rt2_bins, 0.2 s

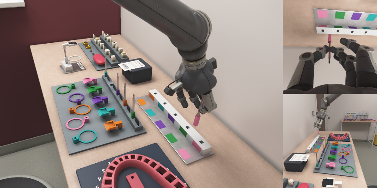R 851 93 1034, 27 26 -93, -57 82 6, 0, tips 0 -14 177, 30 39 179, 0 10 177, -30 25 178. Base. Camera 722 -516 1463, -8 83 -56, 99 12 4

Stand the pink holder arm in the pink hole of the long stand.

0 141 117 111 128 128 128 255 128 128 128 128 128 128 128 128 128 128 128 128 128 128 128
